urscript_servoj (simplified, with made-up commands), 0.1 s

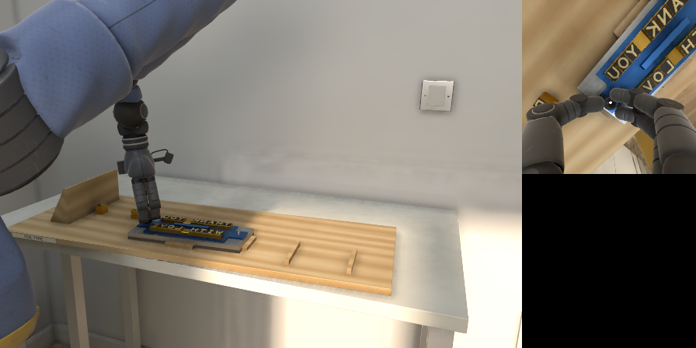R joints 121 12 -123 121 -60 14 -36, 604 -3 48, 2 -11 -99, -66 -75 7, 11, tips 0 -18 158, 15 10 161, -15 20 161. Torso joints 628. Base. Camera -232 -723 447, 87 42 -26, 44 -90 1
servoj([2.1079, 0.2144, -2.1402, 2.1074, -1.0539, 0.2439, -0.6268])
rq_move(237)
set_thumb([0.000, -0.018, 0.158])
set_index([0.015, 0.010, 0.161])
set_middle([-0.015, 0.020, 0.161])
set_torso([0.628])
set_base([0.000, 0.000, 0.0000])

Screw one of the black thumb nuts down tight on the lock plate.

servoj([2.0847, 0.2259, -2.1098, 2.1127, -1.0893, 0.2260, -0.1937])
rq_move(255)
set_thumb([0.000, -0.015, 0.157])
set_index([0.015, 0.008, 0.159])
set_middle([-0.015, 0.015, 0.159])
set_base([0.000, 0.000, 0.0006])
